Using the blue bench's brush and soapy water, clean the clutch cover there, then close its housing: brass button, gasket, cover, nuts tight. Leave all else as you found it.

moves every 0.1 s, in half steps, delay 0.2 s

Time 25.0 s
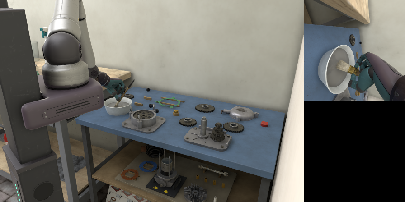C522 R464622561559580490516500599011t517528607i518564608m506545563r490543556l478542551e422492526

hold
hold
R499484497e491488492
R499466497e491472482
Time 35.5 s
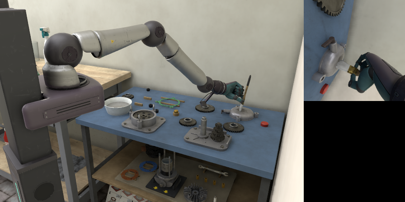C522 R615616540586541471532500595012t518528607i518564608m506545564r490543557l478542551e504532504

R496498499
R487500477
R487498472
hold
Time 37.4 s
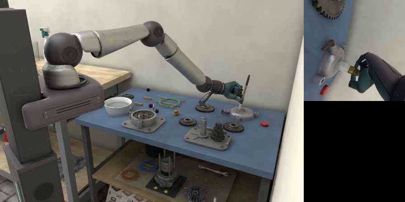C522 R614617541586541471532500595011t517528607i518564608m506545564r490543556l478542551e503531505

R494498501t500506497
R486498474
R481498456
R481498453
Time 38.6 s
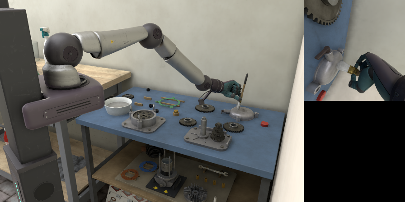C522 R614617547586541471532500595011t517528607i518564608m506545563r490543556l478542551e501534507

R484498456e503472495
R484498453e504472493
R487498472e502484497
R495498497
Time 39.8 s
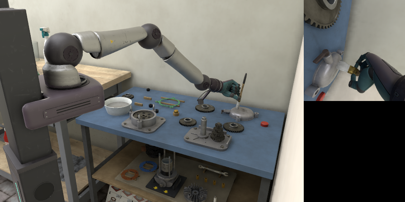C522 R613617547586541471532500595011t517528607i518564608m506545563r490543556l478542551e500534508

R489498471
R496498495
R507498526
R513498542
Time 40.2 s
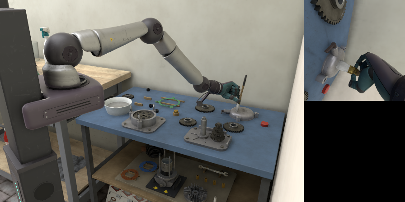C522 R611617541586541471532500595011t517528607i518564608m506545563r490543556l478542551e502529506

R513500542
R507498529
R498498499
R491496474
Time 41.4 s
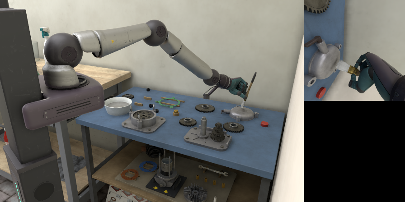C522 R621613542581552473532501595011t517528607i518564608m506545563r490543556l478542551e505530501

R532494485505500513500e515550474
R517496492e506540492
Re500522500
R501496498
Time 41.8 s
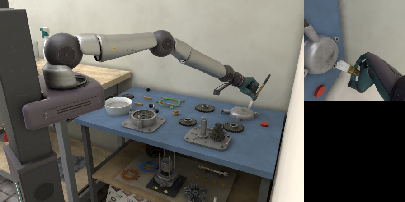C522 R629613539574562475532500595011t517528607i518564608m506545563r490543556l478542551e512538492

hold
hold
hold
hold
hold
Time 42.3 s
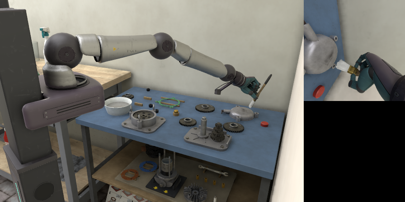C522 R630613539574563475532500595011t517528607i518564608m506545563r490543556l478542551e512541491

hold
R494498498
hold
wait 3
R493500500499500494500
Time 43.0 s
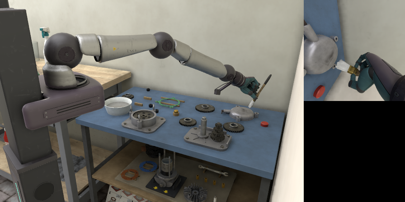C522 R630613539574563475532500595011t518528607i518564608m506545563r490543556l478542551e512540492

R484502502497500491500
R472506505493500481500e497472508
R464506510491500474500e497470508
R460510509490500472500e496478509
R462510510492500473500e490490522
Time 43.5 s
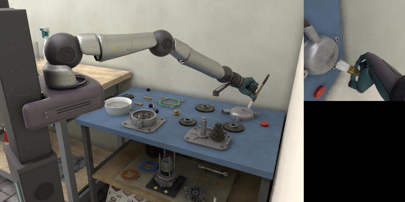C522 R628613539577558474532500595011t518528607i518564608m506545563r490543556l478542551e511537492

R470510509493498478500
R479512505496500485500
R490508500
R493510496
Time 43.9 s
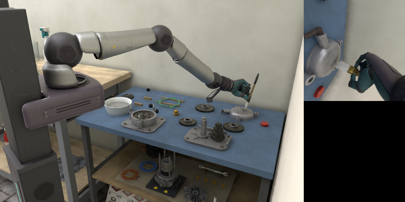C522 R622615541585544472532500595011t518528607i518564608m506545563r490543556l478542551e510534495

R492508480
R490504469
R492498476
R498498496
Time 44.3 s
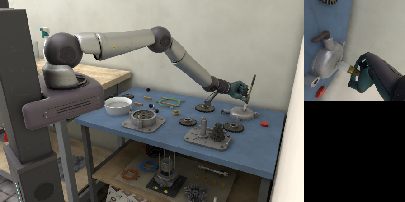C522 R621616541586541471532500595011t517528607i518564608m506545563r490543556l478542551e509535496

R506498523
R513498542
R511498544
R506498531
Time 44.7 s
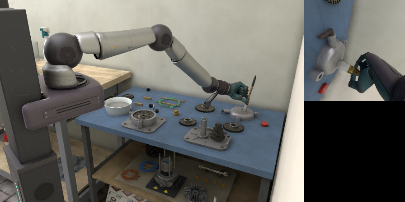C522 R621617539586541471532500595011t517528607i518564608m506545563r490543556l478542551e510534495

R497498498
R489498473
R483498454
R483498454
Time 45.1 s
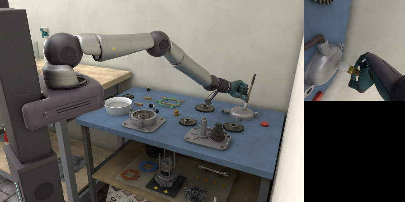C522 R622617545586541471532500595011t517528607i518564608m506545563r490543556l478542551e508539498

R489498471
R497498498
R506498523
R511498541
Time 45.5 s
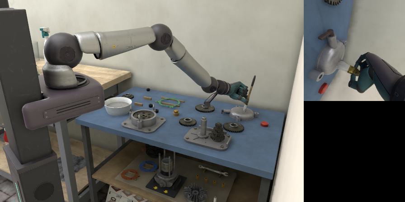C522 R620616539586541471532500595011t517528607i518564608m506545563r490543556l478542551e510533494

R510498543
R506500531t500509495
R497498501
R488498475
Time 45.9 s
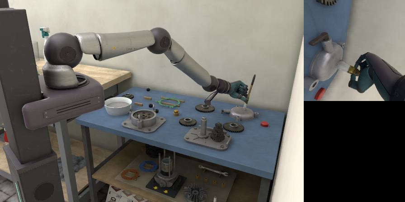C522 R621617544586541471532500595011t517528607i518564608m506545563r490543556l478542551e509538497

R483498454t501507496i501492497
R481498453t500504497i500495498
R487498469
R495498497
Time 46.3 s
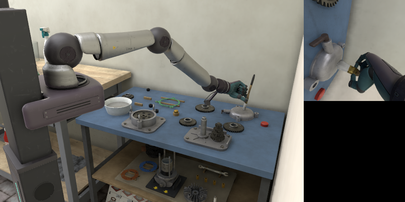C522 R620617542586541471532500595011t517528607i518564608m506545563r490543556l478542551e509535496

R505498525i501494498
R511498544
R510498543
R504498529
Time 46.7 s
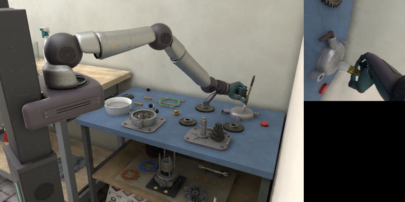C522 R619617540586541471532500595011t517528607i518564608m506545563r490543556l478542551e510533495

R496498499t500505497
R488498478
R487498472e504480498
hold
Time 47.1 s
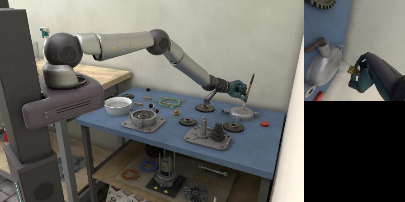C522 R621617546586541471532500595011t517528607i517564608m506545563r490543556l478542551e508538498

hold
hold
hold
hold
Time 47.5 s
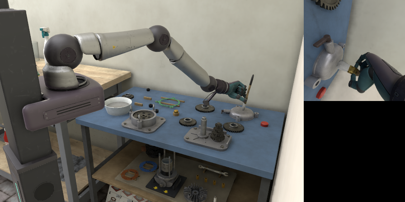C522 R619617542586541471532500595011t517529607i517564608m506545563r490543556l478542551e508535497

hold
R499498497
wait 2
R495498482
R493498471
R496498478
R503498499
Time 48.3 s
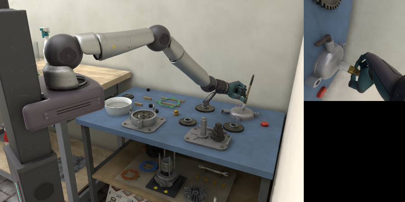C522 R619617541586541471532500595011t517529607i517564608m506545563r490543556l478542551e508534497

R510498528
R513498545
R510498543
R504498529
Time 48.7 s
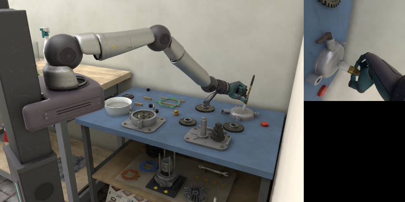C522 R620617542586541471532500595011t517528607i517564608m506545563r490543556l478542551e509534497

R496498499i501492497
R487500472
R483498454
R481498453
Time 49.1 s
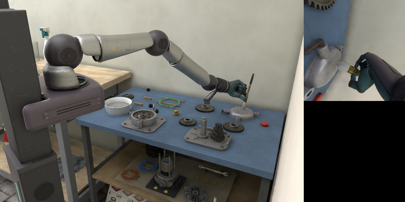C522 R621617546586541471532500595011t517528607i517564608m506545563r490543556l478542551e507539499

R487498472
R497498498
R506498523
R513498542
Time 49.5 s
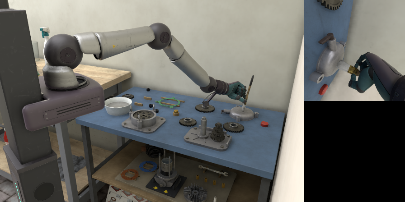C522 R618617540586541471532500595011t517528607i517564608m506545563r490543556l478542551e509532496

R510498543
R505498532
R496498499
R489498473t500506497
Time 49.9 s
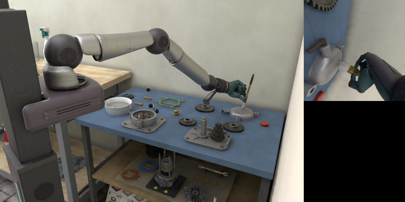C522 R620617546586541471532500595011t517528607i517564608m506545563r490543556l478542551e507537499

R483498454
R484498453
R489498471
R498498496
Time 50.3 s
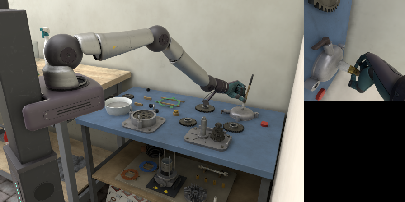C522 R619617542586541471532500595011t517528607i517564608m506545563r490543556l478542551e508535498

R508498524
R513498542
R510498543
R504498529
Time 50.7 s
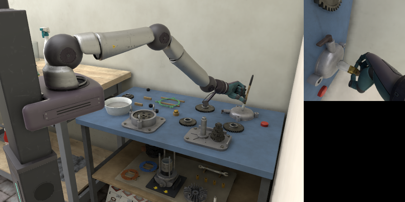C522 R619617542586541471532500595011t517528607i517564608m506545563r490543556l478542551e509533497

R497498498
R492496476
R493486471
R499474480501500503500
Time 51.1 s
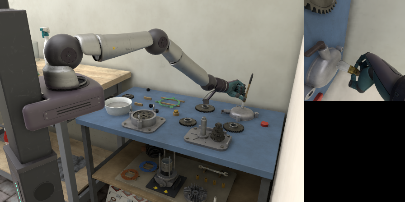C522 R620617546586541471532500595011t517529607i517564608m506545563r490543556l478542551e507538500

R517472485505500511500
R534478485508500520500
R548488479508500527500
R552492477509500530500
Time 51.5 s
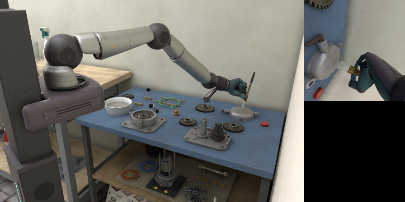C522 R620613543585544472532500595011t517528607i517564608m506545563r490543556l478542551e508533497

R545494480509500526500
R531492490508498520500
R516494494505498513500
R507496497
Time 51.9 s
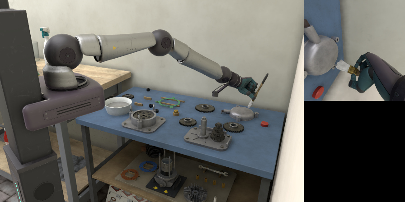C522 R629613540576559474532500595011t517528607i517564608m506545563r490543556l478542551e510538494

hold
Ri501491496
R498496496500500500500
hold
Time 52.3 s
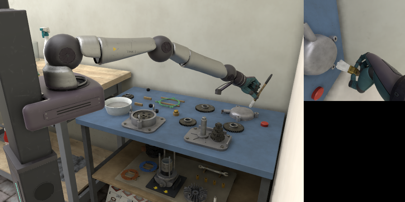C522 R631613540574563476531500595011t517528607i517564608m506545563r490543556l478542551e511544493

hold
R497498498
hold
hold
R494482498
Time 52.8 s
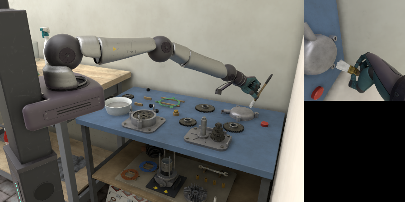C522 R631613539574563476531500595011t517528607i518564608m506545563r490543556l478542551e511544493

R490468500502502501500
R466454511503504502500
R438458523508508503500
R407468538514516507500
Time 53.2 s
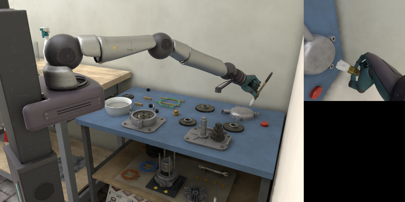C522 R630610540574563475532500595011t517528607i518564608m506545563r490543556l478542551e511541493

R384482547521526512500
R373492549527534513500i502491496
R371494548529538515500t500508496i502490495
R372496546530540516500
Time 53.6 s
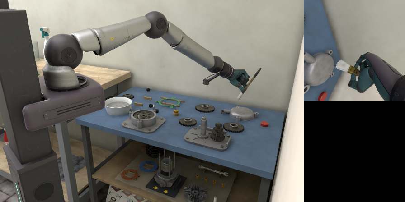C522 R615606547568569474541493591011t517528607i518564608m506545563r490543556l478542551e506522499

R372494546530540516500
R372494546532540514500
R372494546532540514500
R372498546532540517500
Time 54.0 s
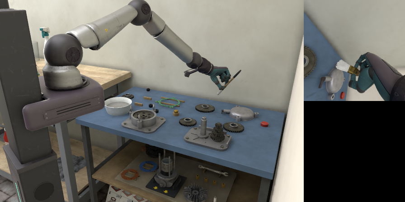C522 R593605556556579474562482577011t517528607i518564608m506545563r490543556l478542551e490512513

R371498548532540517500
R373498549532538517500
R373496549530538516500e458468513
R374498548530538516500e462472510
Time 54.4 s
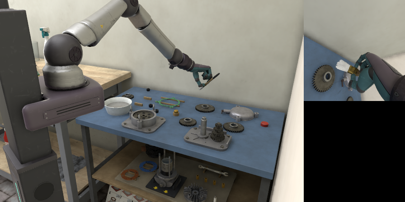C522 R571605565543588479579475556011t517528607i518564608m506545563r490543556l478542551e478505519

R374496548530540516500t500507496i501491496
R374498548532540517500t501508496i502490496
R373496549532538517500t500507496
R374498548532538517500t500508496
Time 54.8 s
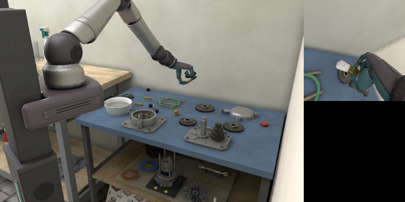C522 R551605573532594486590474534011t517528607i518564608m506545563r490543556l478542551e470499522

R374498548530538516500
R374496548530538516500
R374498548530538516500e461498512
R375506546532538517500e461506515
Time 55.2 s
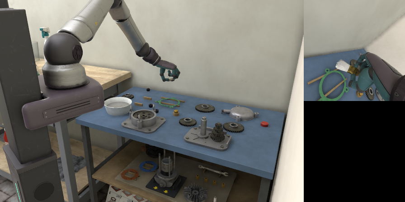C522 R529605583521598499597479508011t518528607i518564608m506545563r490543556l478542551e462497524

R378520545532538517500e462518520
R388546540530538516500e462536528
R403572533527534513500e468556534
R433596520522526510500
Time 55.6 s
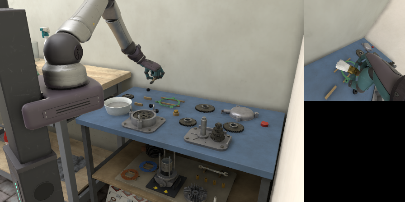C522 R505607593513598515597490480011t518528607i518564608m506545563r490543556l478542551e454497527

R462608510514518507500
R484598502509510504500
R496582499
R499558497
